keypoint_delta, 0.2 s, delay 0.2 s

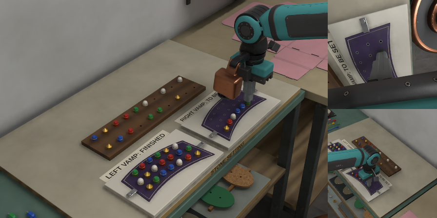R 217 788 1139, 0 100 0, 77 0 -64, 0. Camera 1648, -2 59 81, 100 3 0

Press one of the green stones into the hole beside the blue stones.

R494490502481500516521501483
